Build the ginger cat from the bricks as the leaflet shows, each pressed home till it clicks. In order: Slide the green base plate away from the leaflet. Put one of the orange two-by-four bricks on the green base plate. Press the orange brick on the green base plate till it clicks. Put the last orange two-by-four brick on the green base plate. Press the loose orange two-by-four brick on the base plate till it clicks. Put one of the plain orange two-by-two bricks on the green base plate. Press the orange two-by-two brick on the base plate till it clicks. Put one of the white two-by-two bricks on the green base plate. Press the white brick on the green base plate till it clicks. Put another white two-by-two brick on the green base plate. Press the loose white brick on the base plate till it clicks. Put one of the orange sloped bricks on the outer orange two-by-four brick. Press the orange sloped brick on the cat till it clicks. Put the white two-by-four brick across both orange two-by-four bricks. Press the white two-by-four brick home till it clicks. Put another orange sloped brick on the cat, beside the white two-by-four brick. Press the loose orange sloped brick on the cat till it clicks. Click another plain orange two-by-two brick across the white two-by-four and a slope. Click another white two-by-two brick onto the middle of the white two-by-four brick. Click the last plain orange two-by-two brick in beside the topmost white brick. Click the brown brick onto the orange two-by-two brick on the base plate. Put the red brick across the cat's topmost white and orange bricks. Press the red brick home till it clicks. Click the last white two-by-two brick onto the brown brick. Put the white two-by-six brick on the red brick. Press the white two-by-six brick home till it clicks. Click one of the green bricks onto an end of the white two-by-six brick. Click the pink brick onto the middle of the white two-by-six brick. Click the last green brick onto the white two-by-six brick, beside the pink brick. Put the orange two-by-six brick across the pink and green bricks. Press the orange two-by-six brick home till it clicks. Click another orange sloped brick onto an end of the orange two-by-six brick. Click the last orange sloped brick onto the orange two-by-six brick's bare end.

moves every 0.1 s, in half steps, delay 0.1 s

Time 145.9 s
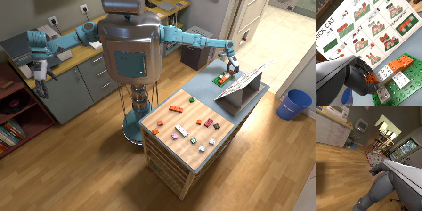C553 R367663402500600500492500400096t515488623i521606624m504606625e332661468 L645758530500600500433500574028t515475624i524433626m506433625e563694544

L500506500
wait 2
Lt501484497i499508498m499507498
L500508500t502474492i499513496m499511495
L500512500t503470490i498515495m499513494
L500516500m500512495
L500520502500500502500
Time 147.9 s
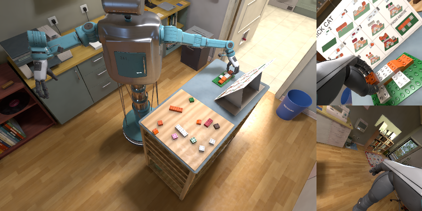C553 R367663402500600500492500400096t515488623i521606624m504606625e332661468 L646758530499600500433500574034t515479625i524431626m506430625e564694543

L471450482t500507500i500491500
L442454461500498500500e430514548
L419472446500494500500e416534539
L413490437500494500500
L410498433498496500500
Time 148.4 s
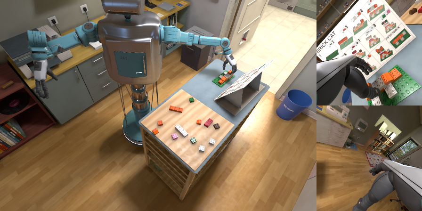C553 R367663402500600500492500400096t515488623i521606624m504606625e332661468 L633748521500600501431499572052t515487625i524420626m506420626e551696552

L410500431498496500500
L412500429498494500500
L416500424
L420500420498496502500e453534484
L424502418500494502500e463530484
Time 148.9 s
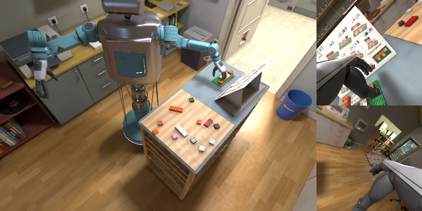C553 R367663402500600500492500400096t515488623i521606624m504606625e332661468 L609748503500600500428500569052t515487625i524420626m506420626e532703555

L427502416500494500500e471528480
L431502414500494500500
L437502409498494502500
L443502405498494502500
L449504401500494500500
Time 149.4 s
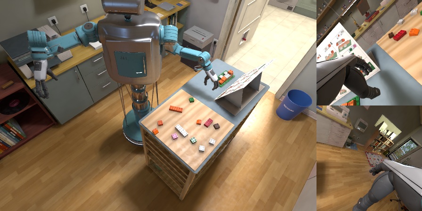C553 R367663402500600500492500400096t515488623i521606624m504606625e332661468 L591749479500600500423500564052t515487625i524420626m506420626e524713548

L453504398500494500500e521534445
L460504396500494500500e552518457
L466504396500494500500e574508456
L472506393500494500500e569514434
L478506391500494500500e545524409
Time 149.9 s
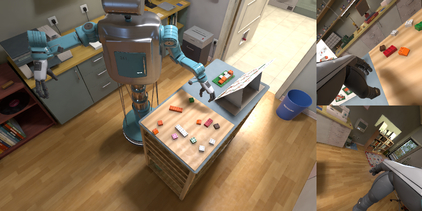C553 R367663402500600500492500400096t515488623i521606624m504606625e332661468 L580750452500600500420500560052t515487625i524420626m506420626e533721534

L484504389500494500500e526528394
L490504388498494502500e518522389
L496506390498494500500
L502506390500494500500
L506506390500494500500
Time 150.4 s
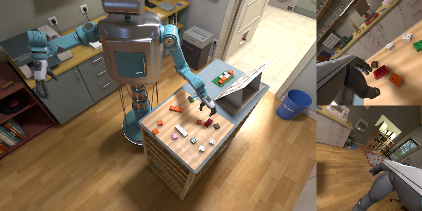C553 R367663402500600500492500400096t515488623i521606624m504606625e332661468 L577751422500600500416500555052t515487625i524420626m506420626e541726506

L512504389498496500500
L514506389498496500500
L518508391498494500500
L518510393
L519514399498496500500
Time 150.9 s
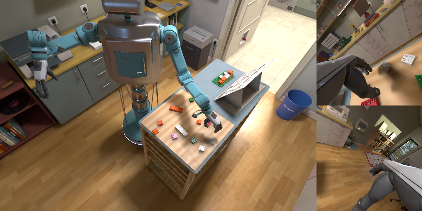C553 R367663402500600500492500400096t515488623i521606624m504606625e332661468 L581753393500600501414499550052t515487625i524420626m506420626e542723477

L512522425
L506530458500498498500
L501524484
L500510496498500500500
hold
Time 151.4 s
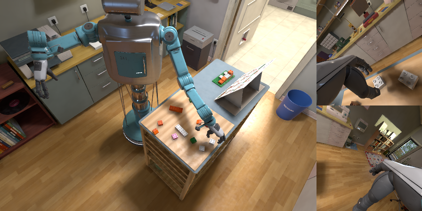C553 R367663402500600500492500400096t515488623i521606624m504606625e332661468 L583758379500600501412500548052t515487625i524420626m506420626e541715461

hold
L500518500t500496500i500503500m500503500
L498534500t500494500i500505500m500506500
L498540500t500494500i500505500
L498536500t500495500i500505500m500506500
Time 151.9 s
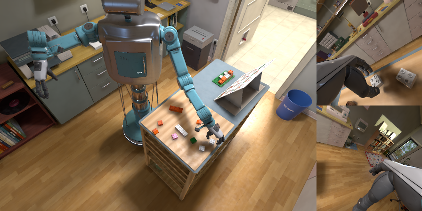C553 R367663402500600500492500400096t515488623i521606624m504606625e332661468 L583762379500600500413500548045t515483625i524424626m506424626e541716462

L500526500t500495500i500506500m500506500
L500516500t500495500i500506500m500506500
Lt500495500i500506500m500506500
L500502500t500495500i500506500m500506500
Lt500499500i500506500m500501500
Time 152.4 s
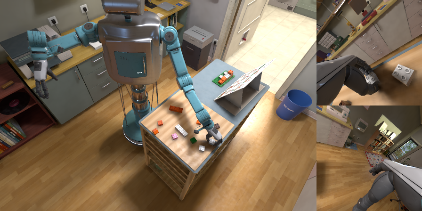C553 R367663402500600500492500400096t515488623i521606624m504606625e332661468 L582767379500600500413500548030t515477625i524432626m506433626e540716461

Lt500496499i500502499m500502499
Lt501491498i499502499m500503498
L500498500t501489497m500504498
L500480500t501490498i499503499
L498458506i500505499m500505499
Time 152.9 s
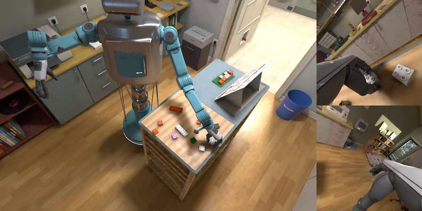C553 R367663402500600500492500400096t515488623i521606624m504606625e332661468 L582767379500600500413500549028t515475624i524433626m507433625e540716461

L494444530
L487444561500504500500e513526561
L481460587500506500500
L477478603500506500500
L476490609502506502500
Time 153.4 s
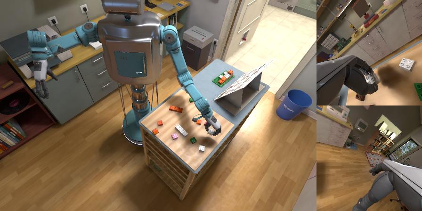C553 R367663402500600500492500400096t515488623i521606624m504606625e332661468 L579755393501600499414501551028t515476624i524433626m507433626e542721473

L480492609502506502500
L484492611502506502500
L488492613502506500500
L494492612500506500500
L498492612500506500500e494488614
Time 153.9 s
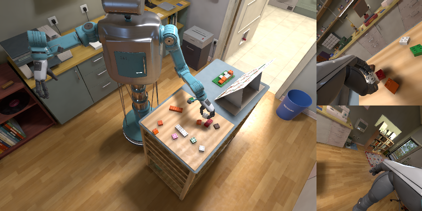C553 R367663402500600500492500400096t515488623i521606624m504606625e332661468 L575752422500600500417500556028t515476624i524433626m507433626e540727501

L506494612502508502500
L512494610502508502500
L520494609500506500500e498450616
L526492609500506500500e506432620
L532494606502508500500e490434605
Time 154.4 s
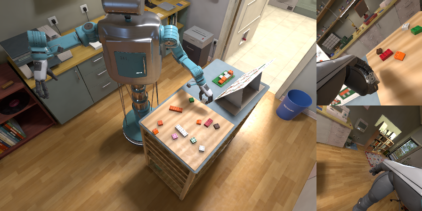C553 R367663402500600500492500400096t515488623i521606624m504606625e332661468 L578750452500600500421500561028t515476624i524433626m507433626e539719532

L538496604502508500500e475440587
L543496600500506500500e478436579
L551496597500506500500
L557496595500506500500
L563496593500506500500e496440542
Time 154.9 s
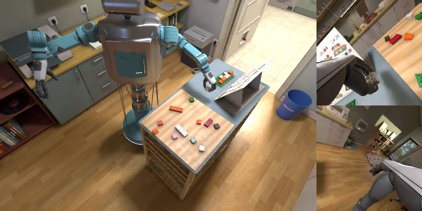C553 R367663402500600500492500400096t515488623i521606624m504606625e332661468 L590749479500600500425500566028t515476624i524433626m507433626e535701556

L569498588500506500500e491472521
L575498584500506500500e492500502
L578498578500506500500e501518488
L580498576502506500500e515524479
L582500572502508498500e531522474
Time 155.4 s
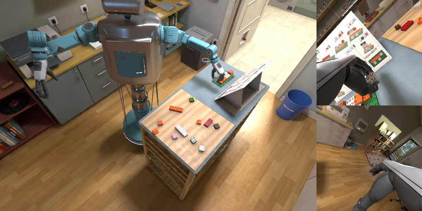C553 R367663402500600500492500400096t515488623i521606624m504606625e332661468 L609748501500600500429500570028t515476624i524433626m507433626e534695561

L586500568500508498500e545512474
L590500565502506500500e556508469
L587504563502504500500e564504465
L577518554502504500500e562498465
L562530545
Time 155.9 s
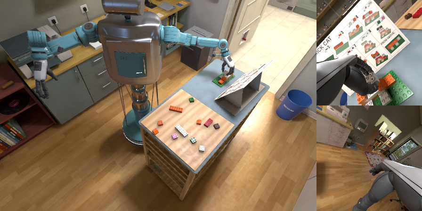C553 R367663402500600500492500400096t515488623i521606624m504606625e332661468 L632748519499600499433500574028t515476624i524433626m507433626e547698553

L538538530502502498500
L517538515
L504524504
hold
L500502500
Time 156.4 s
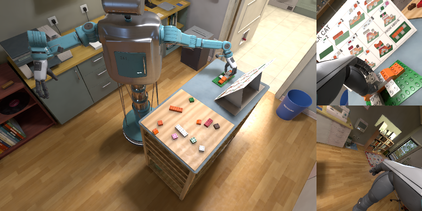C553 R367663402500600500492500400096t515488623i521606624m504606625e332661468 L639756524500600500434500575028t515476624i524433626m507433626e555699547

hold
hold
L502502504
L504504506500502500500
L502504504
hold
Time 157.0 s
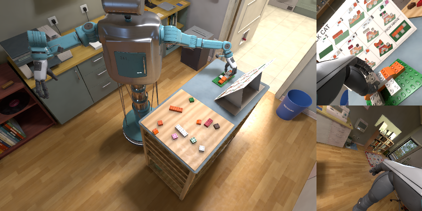C553 R367663402500600500492500400096t515488623i521606624m504606625e332661468 L640757525500600500435500576028t515476624i524433626m507433626e556698546

L500504500
L500506500
L502506500
L502504500
L500504500
